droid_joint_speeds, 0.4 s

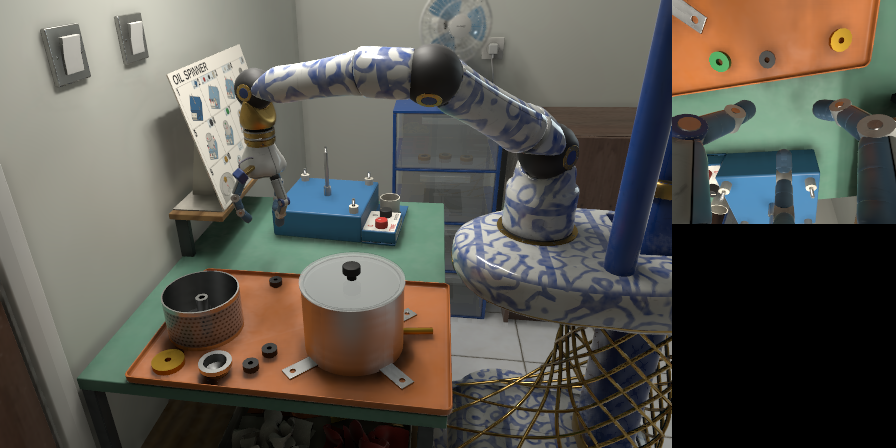R joints -44 55 -63 72 48 80 23, 606 117 145, 0 0 -100, 78 -62 0, 63, tips 0 -39 147, 34 20 147, -34 20 147. Torso joints 452. Base. Camera 276 1045 594, 18 -88 -44, -98 -18 -4

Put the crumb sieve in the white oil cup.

[-0.13, 0.10, 0.03, -0.13, 0.04, 0.01, 0.10, 0.56, 0.000, 0.000, 0.000, 0.000, 0.000, 0.000, 0.000, 0.000, 0.000, -0.002, 0.000, 0.000, 0.000]
